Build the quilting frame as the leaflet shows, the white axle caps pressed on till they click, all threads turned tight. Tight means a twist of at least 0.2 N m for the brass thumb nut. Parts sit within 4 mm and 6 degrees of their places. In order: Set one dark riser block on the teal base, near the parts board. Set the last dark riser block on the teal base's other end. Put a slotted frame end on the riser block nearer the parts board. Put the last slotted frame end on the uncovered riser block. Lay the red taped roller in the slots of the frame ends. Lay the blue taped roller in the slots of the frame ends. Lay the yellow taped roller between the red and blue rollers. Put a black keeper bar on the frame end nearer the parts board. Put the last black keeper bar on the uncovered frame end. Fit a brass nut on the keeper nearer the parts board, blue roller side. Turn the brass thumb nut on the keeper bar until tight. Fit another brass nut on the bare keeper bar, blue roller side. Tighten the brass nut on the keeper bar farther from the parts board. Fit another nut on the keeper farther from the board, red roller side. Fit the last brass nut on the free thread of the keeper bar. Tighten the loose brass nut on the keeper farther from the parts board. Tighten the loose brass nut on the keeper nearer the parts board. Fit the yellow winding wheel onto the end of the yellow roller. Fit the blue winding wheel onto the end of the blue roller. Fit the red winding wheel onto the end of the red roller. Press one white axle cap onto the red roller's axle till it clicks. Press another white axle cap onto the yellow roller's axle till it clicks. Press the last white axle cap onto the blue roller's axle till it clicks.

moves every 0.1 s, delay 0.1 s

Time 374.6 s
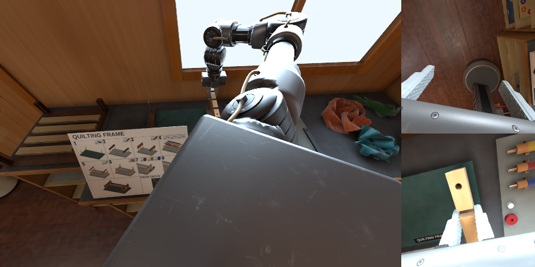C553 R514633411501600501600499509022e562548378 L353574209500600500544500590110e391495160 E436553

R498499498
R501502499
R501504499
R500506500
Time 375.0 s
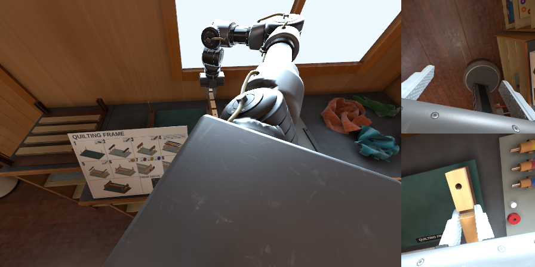C553 R512633411501600501600499509022e560549379 L353573209500600500544500590110e391495160 E436553

R500505500
R500503500
hold
R500499499
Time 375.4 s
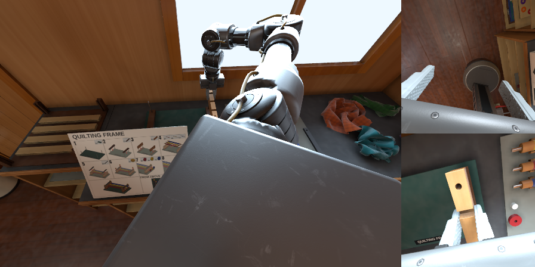C553 R513635411501600501600499509022e560549379 L353573209500600500544500590110e391495160 E436553

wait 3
R501502500498500502500
R503504501496499504500
R503508501
R502510500499500502500
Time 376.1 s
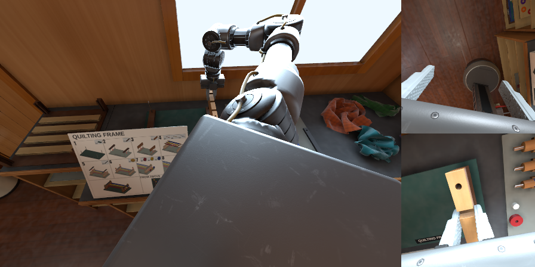C553 R513636411498600498600502509022e561549379 L353574209500600500544500590110e391495160 E436553

R501507500
R501502500
hold
hold
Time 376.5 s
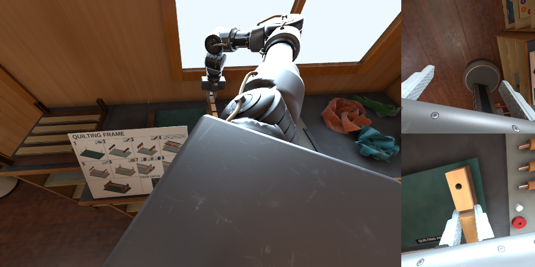C553 R513639411496600497600504509022e561549379 L353574209500600500544500590110e391495160 E436553

R500504499502500498500
R499511498503500496500
R499522498502500496500
R499528499
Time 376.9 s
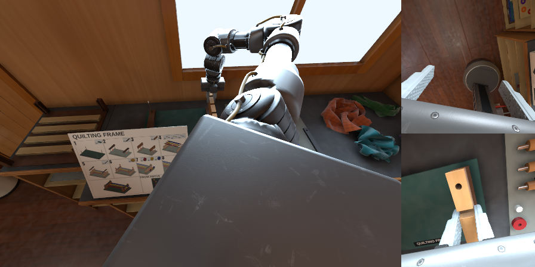C553 R513641411498600500600502509022e560550379 L353573209500600500544500590110e391495160 E436553

R499529500
R500526499500500500500
R500519499
R501512499
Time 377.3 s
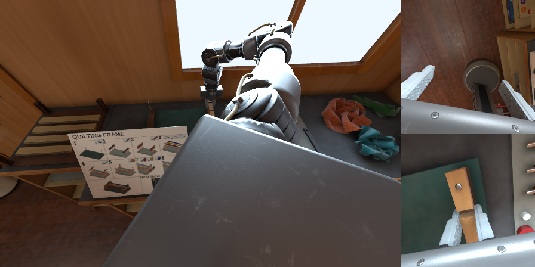C553 R513653411500600500600500509022e557555380 L353573209500600500544500590110e391495159 E436553

hold
hold
hold
R500501500500500500512
hold
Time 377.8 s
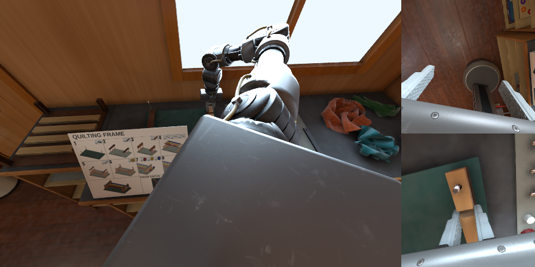C553 R513656411500600500600500509022e556556380 L353574209500600500544500590110e391495160 E436553

hold
hold
hold
hold
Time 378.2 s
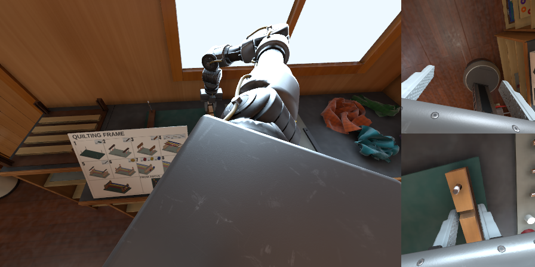C553 R513656411500600500600500509034e556556380 L353574209500600500544500590110e391495160 E436553

R501491500
R501480500
R501463499501501500500
R503452497500502500500
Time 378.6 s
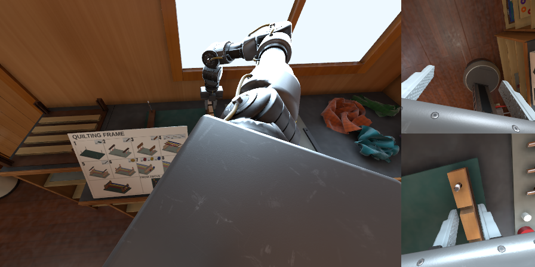C553 R513651411500600500600500509034e557554380 L353573209500600500544500590110e391495160 E436553

R513449491500506500500
R524457483500510500500
R537471475500515500500e538468478
R544486470499518500503
